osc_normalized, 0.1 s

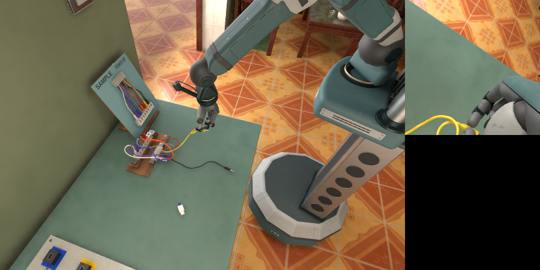R 411 423 82, -9 51 -85, -4 -86 -51, 0, tips 18 35 107, 19 53 109, 7 45 65. Base. Camera 116 841 704, 36 -51 -78, -81 -59 1

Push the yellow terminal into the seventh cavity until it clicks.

[0.029, -0.002, 0.017, 0.093, -0.070, 0.029, 1.00, 0.000, 0.000, 0.000, 0.000, 0.000, 0.000, 0.000, 0.000, 0.000, 0.000, 0.000, 0.000]
